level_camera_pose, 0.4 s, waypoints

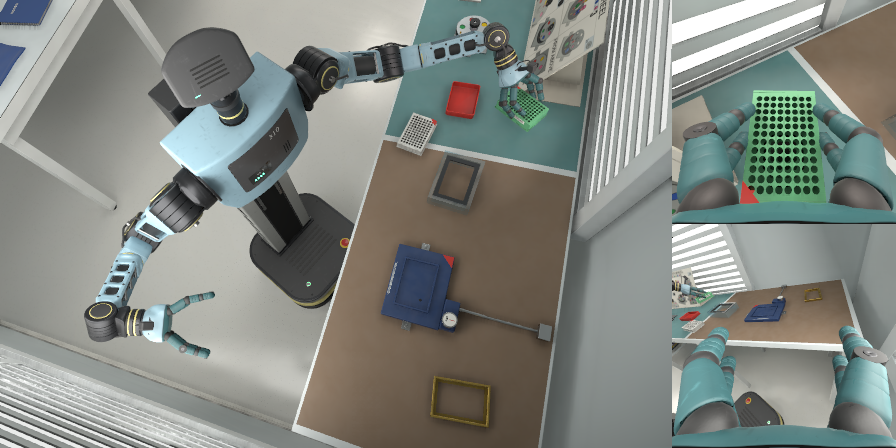R -421 968 141, 95 31 0, -6 20 -98, 112, tips 19 -66 131, 19 66 131, -19 66 131, -19 -66 131. L 428 1120 784, 48 67 -56, -76 0 -65, 59, tips 19 38 131, 19 -38 131, -19 -46 131, -19 46 131. Base. Camera 1218, -11 93 36, 99 12 0
R395742285595531500494520402112t500500500i500500500m500500500r500500500 L607780446548567444424500435059t500500500i500500500m500500500r500500500 B500500500

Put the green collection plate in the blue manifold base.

L607779446548567443424500435059m500537494r500463494
